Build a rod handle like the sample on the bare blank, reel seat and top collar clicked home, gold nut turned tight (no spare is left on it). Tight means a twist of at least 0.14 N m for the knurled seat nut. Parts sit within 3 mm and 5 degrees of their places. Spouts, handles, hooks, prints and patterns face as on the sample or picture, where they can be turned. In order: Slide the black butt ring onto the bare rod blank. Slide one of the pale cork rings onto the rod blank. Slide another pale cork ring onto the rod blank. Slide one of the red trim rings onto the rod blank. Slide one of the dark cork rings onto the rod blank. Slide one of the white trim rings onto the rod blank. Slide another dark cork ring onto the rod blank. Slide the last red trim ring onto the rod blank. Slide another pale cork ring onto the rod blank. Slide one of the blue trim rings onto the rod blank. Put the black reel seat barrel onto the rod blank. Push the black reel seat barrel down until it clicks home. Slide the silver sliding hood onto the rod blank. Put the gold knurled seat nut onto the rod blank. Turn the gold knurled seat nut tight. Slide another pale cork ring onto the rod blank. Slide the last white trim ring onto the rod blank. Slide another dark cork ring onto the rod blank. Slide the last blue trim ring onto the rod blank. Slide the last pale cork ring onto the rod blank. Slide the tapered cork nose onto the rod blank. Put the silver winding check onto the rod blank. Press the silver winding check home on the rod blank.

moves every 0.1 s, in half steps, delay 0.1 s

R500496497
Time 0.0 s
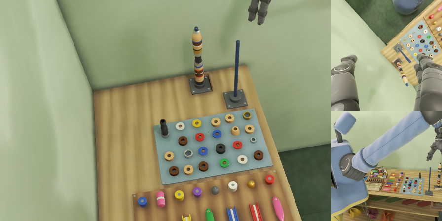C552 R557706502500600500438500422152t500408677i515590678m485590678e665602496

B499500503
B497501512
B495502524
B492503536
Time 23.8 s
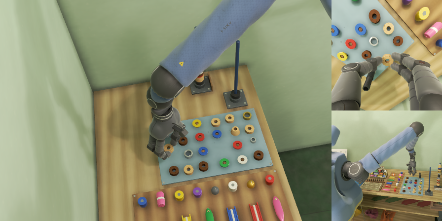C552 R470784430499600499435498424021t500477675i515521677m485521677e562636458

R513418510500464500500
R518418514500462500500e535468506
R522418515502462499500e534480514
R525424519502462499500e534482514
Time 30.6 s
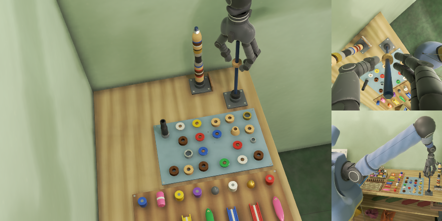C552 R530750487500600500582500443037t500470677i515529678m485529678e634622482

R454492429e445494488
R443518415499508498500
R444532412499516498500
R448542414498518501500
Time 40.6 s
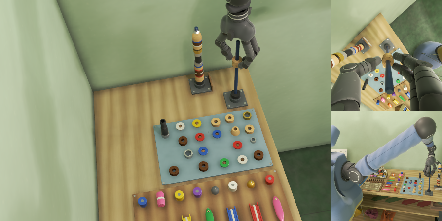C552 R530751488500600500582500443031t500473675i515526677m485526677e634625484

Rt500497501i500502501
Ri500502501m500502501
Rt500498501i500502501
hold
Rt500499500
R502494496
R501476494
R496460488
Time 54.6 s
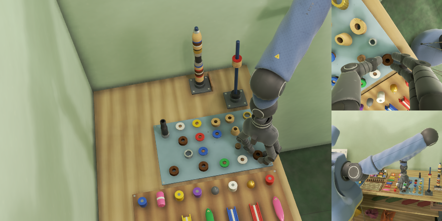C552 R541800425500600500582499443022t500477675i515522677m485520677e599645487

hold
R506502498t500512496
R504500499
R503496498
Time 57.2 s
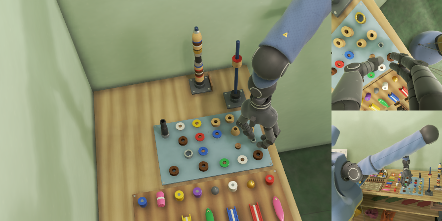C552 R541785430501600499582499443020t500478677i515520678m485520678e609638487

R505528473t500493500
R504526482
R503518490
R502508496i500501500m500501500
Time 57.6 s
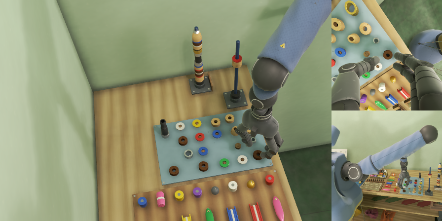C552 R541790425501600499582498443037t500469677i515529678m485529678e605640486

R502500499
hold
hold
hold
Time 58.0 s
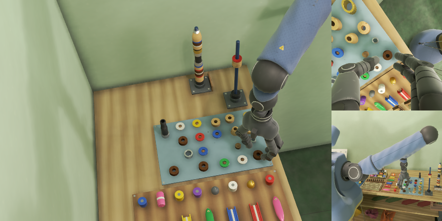C552 R541792425501600499582498443038t500469677i515530678m485529678e604641486

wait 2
R502510499
R504522499
R504528499
R504528499
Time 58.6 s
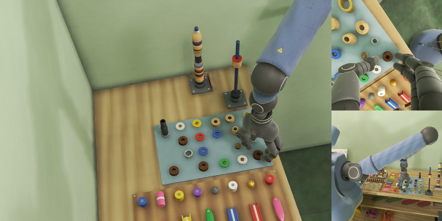C552 R541796425501600499582498443038t500469677i515530678m485529678e602644487

R503522500
R503516498
R503508498
R503504498
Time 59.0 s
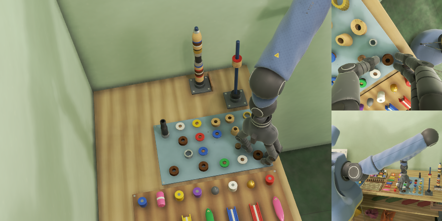C552 R542799426501600499582499443038t500469676i515530678m485529678e600646487

hold
hold
Rt500507500i500492500m500492500
Rt500502500i500498500m500498500
Rt500508498i500494498m500494498
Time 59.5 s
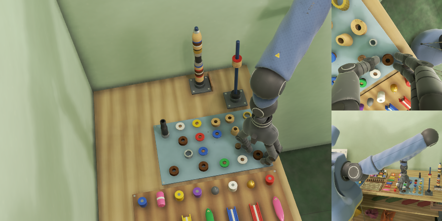C552 R541799426500600500582499443034t500470676i515527678m485527678e600646487

Rt500514496i500491497m500491497
Rt500516495i500490497m500489497
Rt500511497m500492498
Rt500510497i500492498m500492498
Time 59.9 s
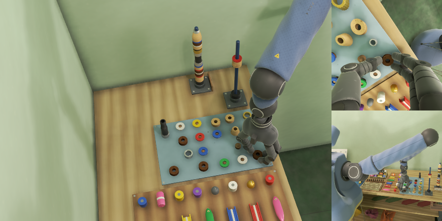C552 R541800426501600499582499443022t500477675i515522676m485522676e600646487

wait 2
R503498498t500511497
R503496498
R503494498
R502490499
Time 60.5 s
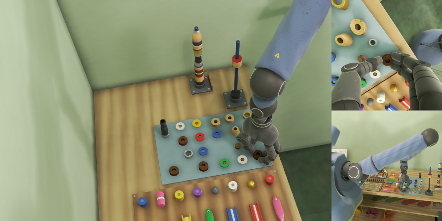C552 R542800425501600499582499443021t500478675i515522677m485521677e600646487

R502486499i500491498m500491498
R500484497
R502478499
R501474502
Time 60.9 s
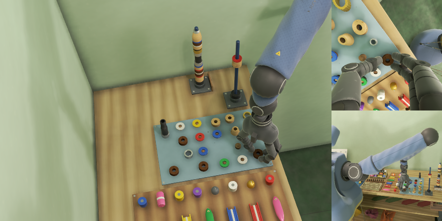C552 R541797425501600499582499443021t500478675i515522677m485521677e601645487

R501466504t500512496i500490497
R499458511
R497444525
R494434541
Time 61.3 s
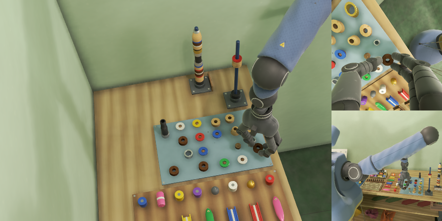C552 R541790428501600499582499443021t500478675i515522677m485521677e606642487

R491422553
R489414560
R489410560503500500500e558460490
R489408560e552458485
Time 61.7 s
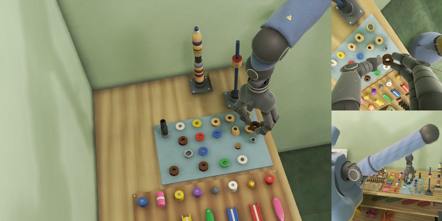C552 R539773440501600498582499443021t500478675i515522677m485521677e621636488

R490408561e549460484
R490410561e542462482
R490410561e535462480
R488410563e530462477
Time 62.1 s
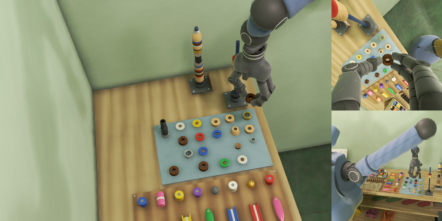C552 R536754454500600499582499443021t500478675i515522677m485521677e632627485

R490410561
R490410561
R489410564
R489418567503500500500
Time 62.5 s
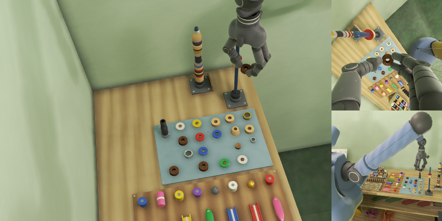C552 R534734468500600499582499443021t500478675i515522677m485521677e639618479

R488436573
R488460575
R490484561
R495498539
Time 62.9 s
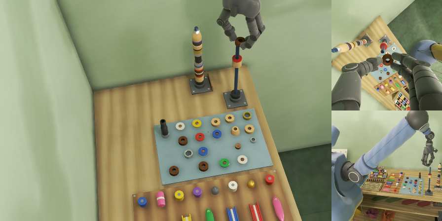C552 R531723483500600499582499443021t500478675i515522677m485521677e639612474

R499502518
hold
hold
R502496496501500502500
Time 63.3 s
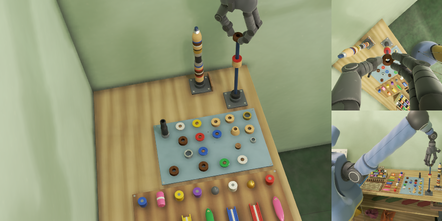C552 R530724487500600500582500443021t500478675i515522677m485521677e638612474

hold
hold
R503508498
R502518496
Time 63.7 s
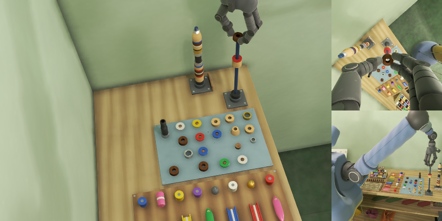C552 R530724487500600500582500443021t500478675i515522677m485521677e638613474

R502522496
R502522499
R503528498
R503540498
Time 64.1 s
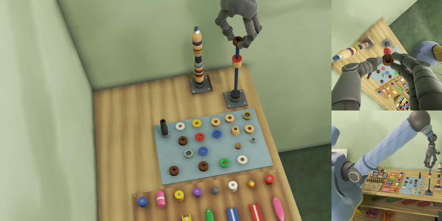C552 R530730487500600500582500443021t500478675i515522677m485521677e638616477

R502546499
R502548499
R503548498
R503546498m500490497
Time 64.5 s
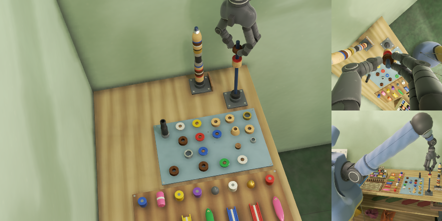C552 R530739487500600500582500443021t500478675i515522677m485521677e636621481

R503542498
R503534498t500508498i500492498m500492498
R503520498t500503499i500497499m500497499
Rt500499500i500501500m500501500
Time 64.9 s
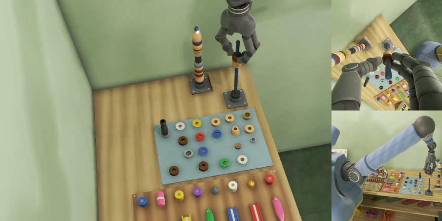C552 R530746487500600500582500443021t500478675i515522677m485521677e635624483

Rt500498500i500502500m500503500
Rt500497500i500503500m500504500
Rt500496500i500504500m500505500
Rt500495500i500505500m500505500
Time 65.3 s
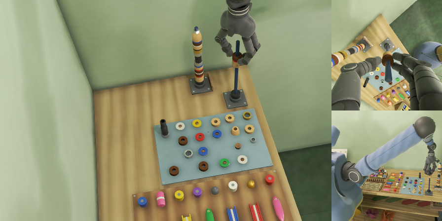C552 R530747487500600500582500443027t500475676i515524677m485524677e635625483

Rt500496501m500504501
Rt500497501i500503501
hold
Rm500501500
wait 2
